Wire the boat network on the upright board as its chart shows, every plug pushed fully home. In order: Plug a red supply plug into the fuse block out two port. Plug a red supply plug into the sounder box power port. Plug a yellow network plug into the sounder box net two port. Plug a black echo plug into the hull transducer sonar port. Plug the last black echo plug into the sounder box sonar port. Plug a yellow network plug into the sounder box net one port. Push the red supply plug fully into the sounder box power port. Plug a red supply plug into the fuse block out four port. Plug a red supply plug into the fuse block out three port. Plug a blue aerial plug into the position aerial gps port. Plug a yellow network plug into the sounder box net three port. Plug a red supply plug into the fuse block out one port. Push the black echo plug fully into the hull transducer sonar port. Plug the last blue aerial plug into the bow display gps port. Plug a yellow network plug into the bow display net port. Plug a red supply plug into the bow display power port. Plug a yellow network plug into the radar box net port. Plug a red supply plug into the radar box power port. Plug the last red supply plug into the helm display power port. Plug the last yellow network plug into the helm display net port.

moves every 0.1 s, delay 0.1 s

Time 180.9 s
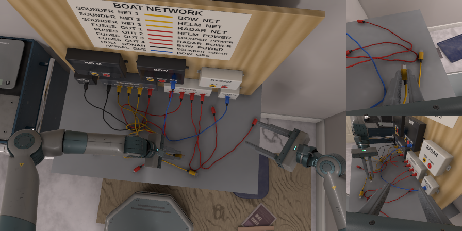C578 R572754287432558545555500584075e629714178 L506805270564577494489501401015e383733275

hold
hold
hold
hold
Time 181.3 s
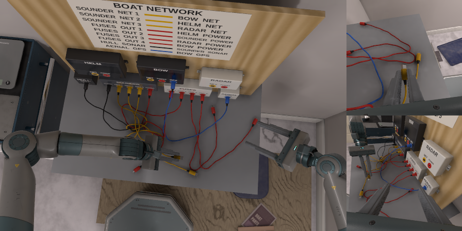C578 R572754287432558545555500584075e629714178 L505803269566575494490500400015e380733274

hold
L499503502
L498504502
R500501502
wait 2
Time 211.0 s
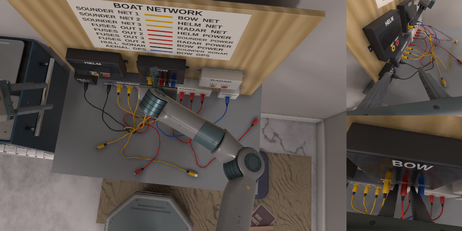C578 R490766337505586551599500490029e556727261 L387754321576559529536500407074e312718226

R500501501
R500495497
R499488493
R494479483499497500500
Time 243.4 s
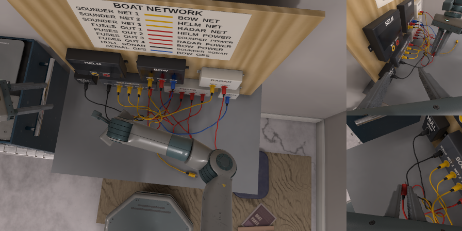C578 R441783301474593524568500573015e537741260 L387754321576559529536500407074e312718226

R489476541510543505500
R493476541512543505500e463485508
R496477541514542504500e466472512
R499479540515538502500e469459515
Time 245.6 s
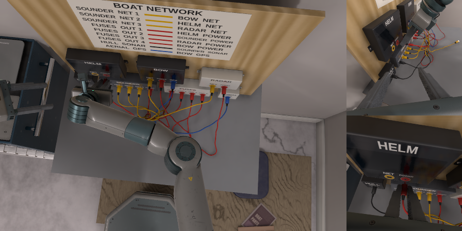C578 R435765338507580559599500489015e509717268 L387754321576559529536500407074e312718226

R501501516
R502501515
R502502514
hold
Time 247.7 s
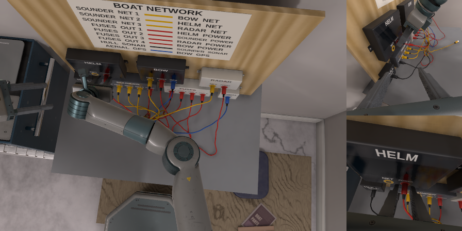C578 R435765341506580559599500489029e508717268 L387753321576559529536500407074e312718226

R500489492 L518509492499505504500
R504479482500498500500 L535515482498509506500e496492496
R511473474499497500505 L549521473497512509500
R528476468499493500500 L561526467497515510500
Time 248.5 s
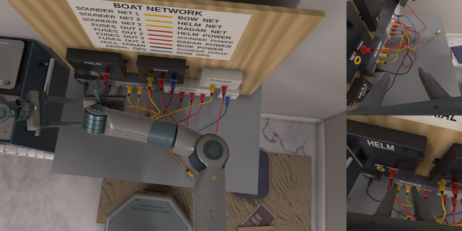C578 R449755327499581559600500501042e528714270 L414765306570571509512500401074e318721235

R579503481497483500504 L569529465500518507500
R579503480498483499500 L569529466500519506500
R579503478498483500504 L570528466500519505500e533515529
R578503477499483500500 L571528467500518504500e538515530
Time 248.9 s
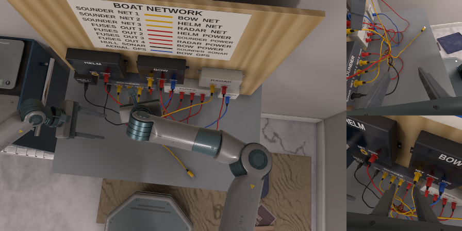C578 R474755321489582556598500520050e558716264 L437774294564576495492500400074e329727245

R579503477500483500504 L571528467500518503500
R578502476501482501500 L572528467500518501500
R578502476502482501505 L572527467500518500500
R577502476503482502500e582489423 L572527467500518499500
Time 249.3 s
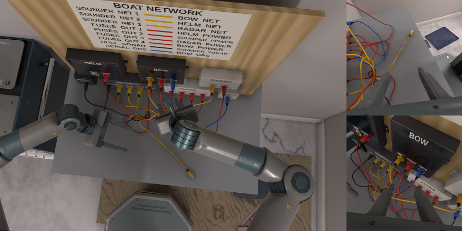C578 R499755313478581554592500538059e587716249 L459782283560578482472500404074e344734256

R577501476504482502504e576485417 L571527467500518499500
R576501476505482503500e570485410 L571527468499518498500
R576501475505482504504e562483406 L571527467499518497500
R575500475506482506500e553481404 L571527467498517496500
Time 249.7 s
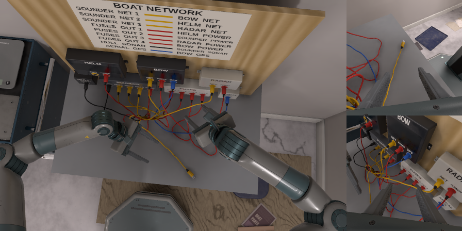C578 R524755305465578552583500556067e610714225 L482791272556577470453500412074e364743264

R574500475507482507505 L570527466498517496500
R572499476508483508500 L565525468497516496500
R570499476508483508503 L560523470497515496500
R568498477508484509500 L548519477497512496500
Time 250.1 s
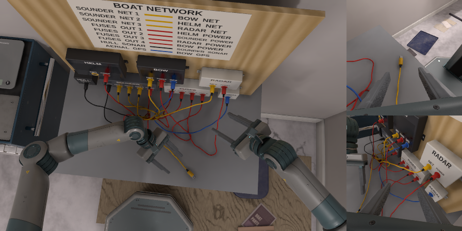C578 R547755296450571549570501571075e625710199 L505799261552574457437499422074e387750267

R565497477509484510500 L535515483498509497500
R553497481508487509500 L520509491
R538497486506491507500 L510505497
R521498493504495504500
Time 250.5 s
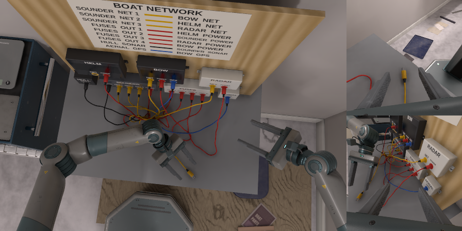C578 R568754288435561545558501582075e629707181 L516803255550571450430500429074e402754267

hold
hold
hold
hold
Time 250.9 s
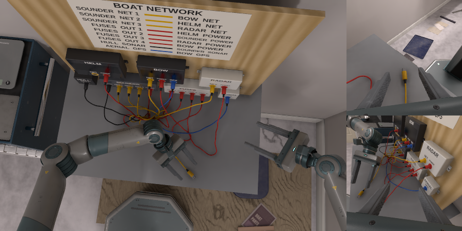C578 R571754286432558545555500583075e630707178 L516803255550571451430500429074e402754266

R500501502
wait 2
R498500502
L499501502
hold
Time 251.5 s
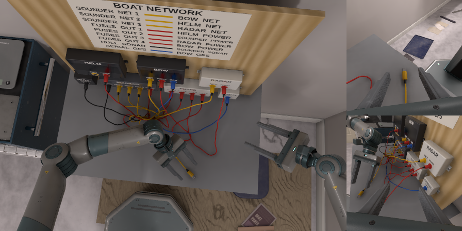C578 R571753286432558545555500583075e630707178 L516803255550571451430500429074e403754266

hold
hold
L502506501499501500460
L505512499499501500460
L508521497500501500463
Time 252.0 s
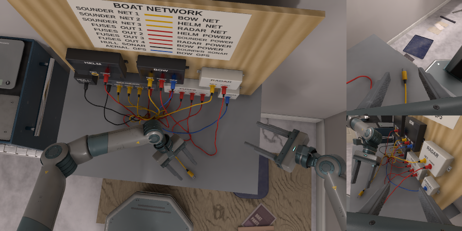C578 R571753286432558545555500583075e630707178 L517803255550571450430500429054e403755266

L509528496
L508531496
L506529497
L503523500
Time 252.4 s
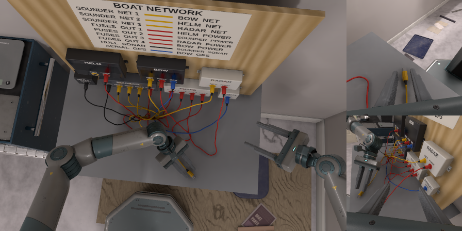C578 R571753286432558545555500583075e630707178 L519810253550571450429500429033e406758264

L501517501500500500500
L500510502
L500505502500500500467
hold
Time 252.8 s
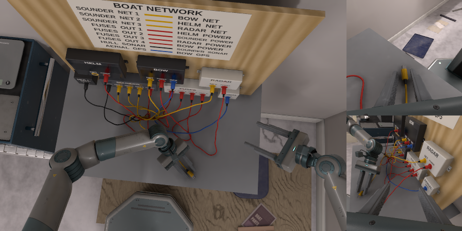C578 R571753286432558545555500583075e630707178 L520815252550571450429500430033e407760262

hold
hold
hold
L499495503
L497487504500498501500
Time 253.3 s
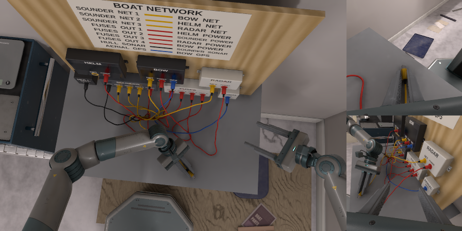C578 R571753286432558545555500583075e630707178 L520815252550571450429500429015e407760262

L488475510501493505500
L476467517501486509500
L460464526500478514500
L447466532498470518500
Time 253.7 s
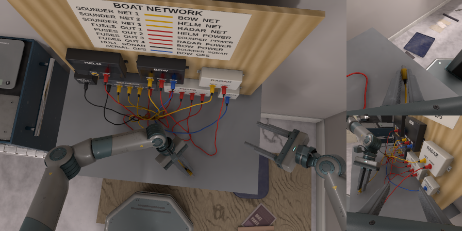C578 R571753287432558545555500583075e630707178 L517809254550574454434498425015e403756265

L438470534495465520500
L434474533493463520500
L433475531490462517500
L434476529487461514500
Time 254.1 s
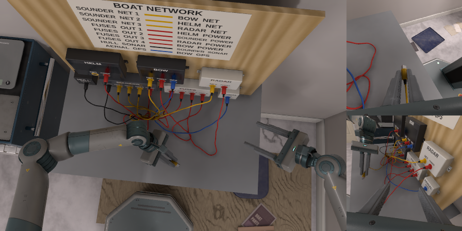C578 R571753286432558545555500583075e630707178 L499798264548582469466485407015e385746269

L436476527485460510500
L440476527484459506500
L443476528484458501500
L447476532485457496500
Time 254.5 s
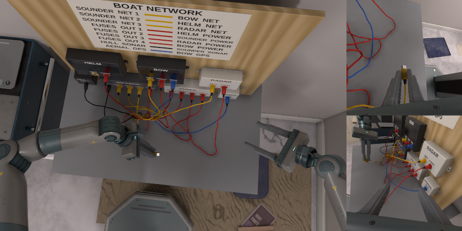C578 R571753286432558545555500583075e630707178 L479790273549584478511469406015e366739267

L449475537487456492500e428486461
L450475543489455489500e429485456
L449474549492454486500
L447473555495453484500
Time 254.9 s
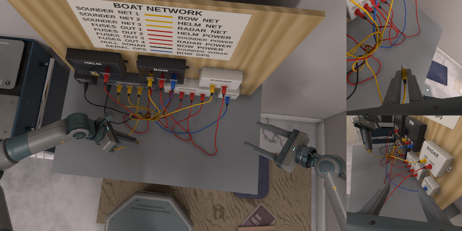C578 R571753286432558545555500583075e630707178 L462781283561578492550453427015e345736256

L445472559499453482500
L441472562502454482500
L438473562505455483500
L436475561507457485500
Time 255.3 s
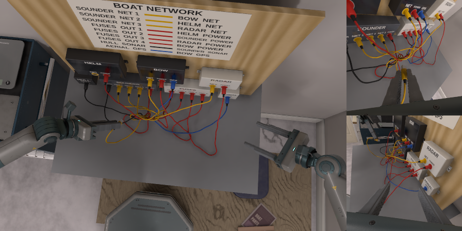C578 R571753286432558545555500583075e630707178 L445772301571566525570440461015e328733242

L443481558508463487500
L453486555507470490500
L470494552505480494500e495506488
L484500549503488497500e503504501
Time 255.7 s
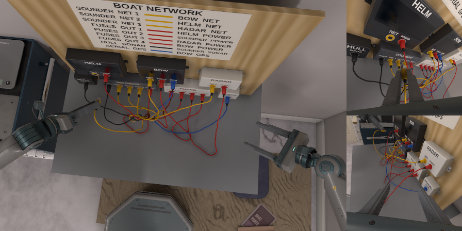C578 R571753286432558545555500583075e630707178 L427764319562553558571431487015e321734231

R501502503 L495505546e507502509
L501506541e508501511
L501506531
L501504522
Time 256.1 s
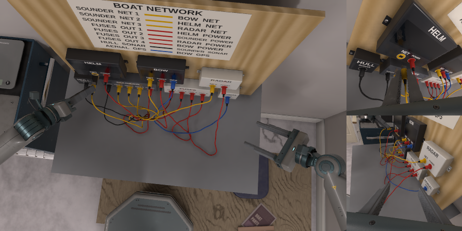C578 R571753287432558545555500583075e630707179 L423764333557550565570429492015e325737235

hold
L499502507
hold
hold
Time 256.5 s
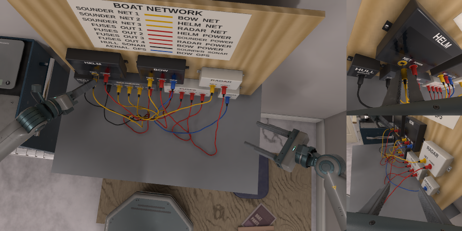C578 R571753287432558545555500583075e630707179 L424765338557550565570429492015e327737238

hold
hold
hold
L498503502
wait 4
L499502503499500501500
L498501504498500503500
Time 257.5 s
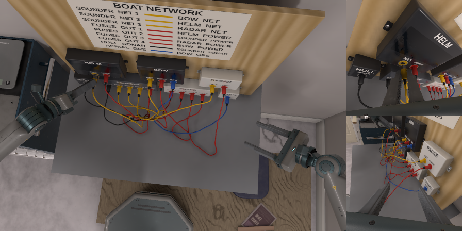C578 R571753287432558545555500583075e630707179 L423765338557550565570429492015e327737238

L498501505498500504500
L498501505498499504500
hold
hold
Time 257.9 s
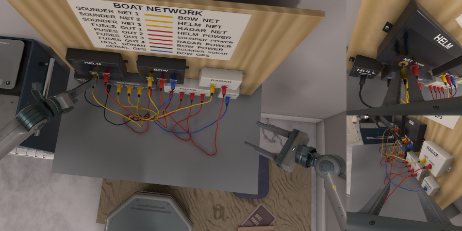C578 R571753287432558545555500583075e630707179 L423765339555553565573432494015e328736239

hold
hold
L499502505
L500503509
L501503513
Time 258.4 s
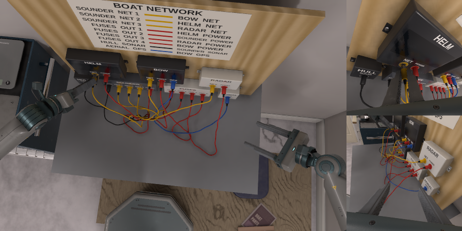C578 R571753287432558545555500583075e630707179 L423764339554553565573432495015e328736240

L501503516499501500500
L500502516
L500502515
hold
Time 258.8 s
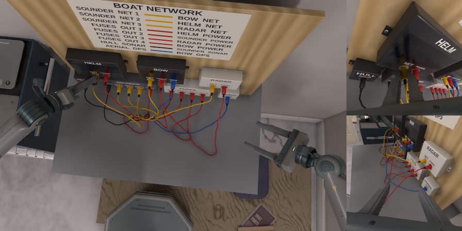C578 R571753286432558545555500583075e630707179 L423765342555554564573432495015e330736242

hold
hold
hold
hold
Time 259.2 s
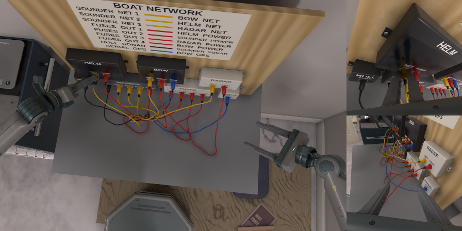C578 R571753286432558545555500583075e630707179 L423765343555555563573432495015e331736243

L499502504
L499502500501500499500
hold
hold
L499502500
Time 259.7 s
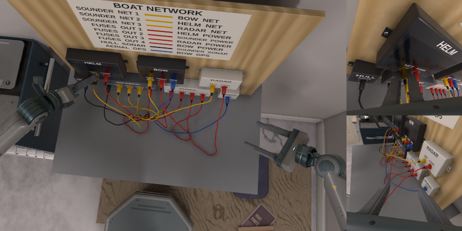C578 R571753287432558545555500583075e630707179 L423765343555554564573432494015e330736242

hold
R500501501
hold
L499502500500500500514
hold
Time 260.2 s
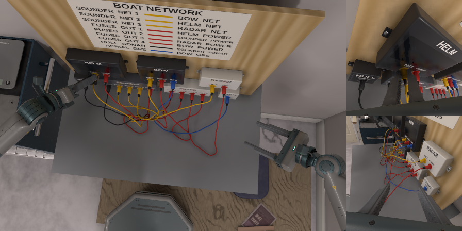C578 R571753287432558545555500583075e630707178 L423765343555553564573432494015e330736242

hold
hold
L497501500
L493497497
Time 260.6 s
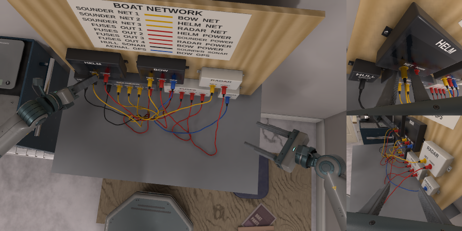C578 R571753286432558545555500583075e630707178 L423764342555553564573432494029e330736242

L488491487499501501500
L482483476499501504500
L482480463499502511505e468469476
L486480454499503520500e473464484
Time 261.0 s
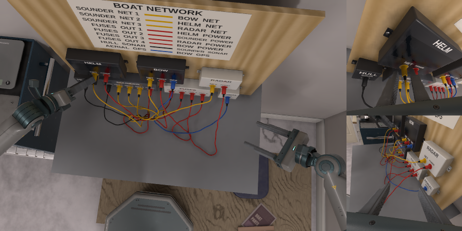C578 R571753287432558545555500583075e630707178 L421762338555554564574433494029e326734239

L492484447498504529505
L495486443497505536500
L496488442496504540505
L494487444496503541500
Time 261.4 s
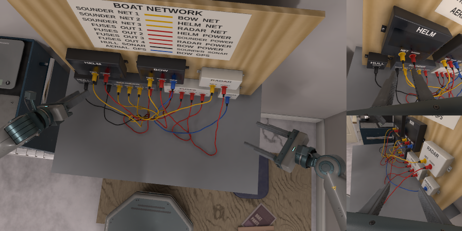C578 R571753286432558545555500583075e630707178 L417755322541568561589454491039e322725238

L492488452497502536500
L492491465497501527500
L493494479498501518500
L496498490
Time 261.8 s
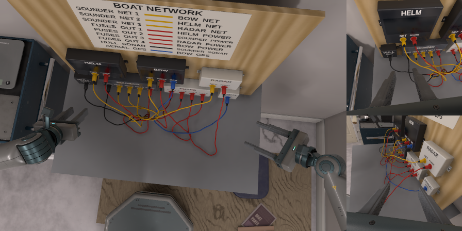C578 R571753287432558545555500583075e630707179 L416751305513580558599492490044e329720249

hold
L499502500
hold
hold
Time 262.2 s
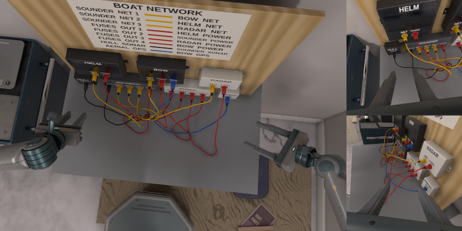C578 R571753287432558545555500583075e630707179 L415750302506582557599500489044e331718252

hold
hold
L500501501
hold
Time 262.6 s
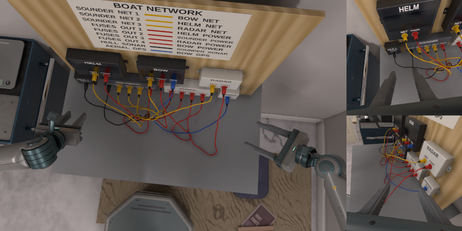C578 R571753287432558545555500583075e630707178 L415750302506582557599500489044e331718252

hold
hold
L500502502
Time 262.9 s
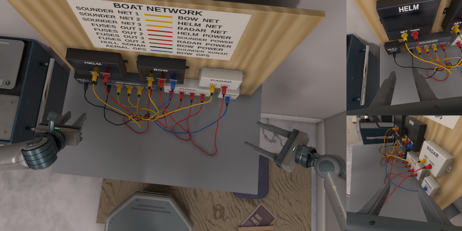C578 R571753287432558545555500583075e630707178 L415750302506582557599500489044e331718252

done
